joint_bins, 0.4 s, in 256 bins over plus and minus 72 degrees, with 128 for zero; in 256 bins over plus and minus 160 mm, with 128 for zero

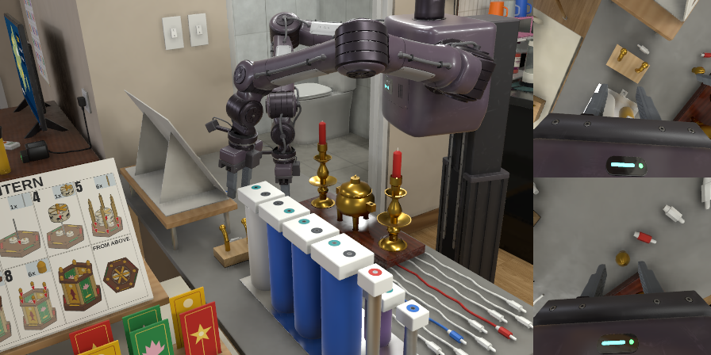R joints 101 25 -129 108 -54 0 4, 414 -114 71, 0 0 -100, -26 -97 0, 50. L joints 111 23 -119 87 -61 16 -69, 567 86 211, 12 -12 -98, -71 -71 0, 44. Torso joints 739. Base. Camera 665 1242 733, -13 -91 -39, -98 17 -5

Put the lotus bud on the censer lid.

112 130 135 120 125 119 120 115 128 128 128 128 128 128 128 102 129 128 128 128
